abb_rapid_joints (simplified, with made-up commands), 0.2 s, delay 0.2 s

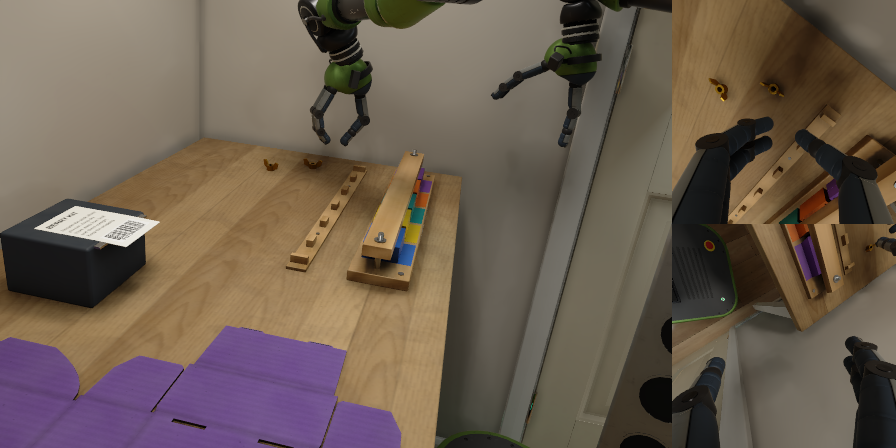R joints 2 -42 136 -1 -110 -2, 231 -226 161, 41 0 -91, 91 0 41, 126, tips 0 -75 146, 12 74 147, -12 74 147. L joints -26 27 54 32 -89 76, 542 -47 78, 8 11 -99, -60 -79 -13, 24, tips 0 21 145, 12 -20 147, -12 -20 146. Torso joints 770. Base. Camera -105 880 373, 52 -76 -39, -80 -59 9
T_ROB_R: MoveAbsJ [2.2,-41.8,135.9,-0.7,-109.9,-2.4], v10, fine, tool0;
T_ROB_R: g_MoveTo 126.1;
T_ROB_R: Set_thumb [0.0,-74.9,145.6];
T_ROB_R: Set_index [11.5,73.7,146.7];
T_ROB_R: Set_middle [-11.5,73.7,146.7];
T_ROB_L: MoveAbsJ [-25.9,27.4,54.1,31.6,-88.8,76.0], v10, fine, tool0;
T_ROB_L: g_MoveTo 23.6;
T_ROB_L: Set_thumb [0.0,20.9,145.1];
T_ROB_L: Set_index [11.5,-19.9,147.1];
T_ROB_L: Set_middle [-11.5,-19.6,146.1];
Set_torso [770.2];
Set_base [0.0,0.0,0.0];

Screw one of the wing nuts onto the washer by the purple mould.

T_ROB_R: Set_index [11.5,73.6,146.8];
T_ROB_R: Set_middle [-11.5,73.6,146.8];
T_ROB_L: MoveAbsJ [-23.6,27.6,52.4,34.2,-68.5,104.5], v80, fine, tool0;
T_ROB_L: g_MoveTo 23.7;
T_ROB_L: Set_thumb [0.0,21.2,145.0];
T_ROB_L: Set_index [11.5,-19.8,147.3];
T_ROB_L: Set_middle [-11.5,-19.6,146.2];
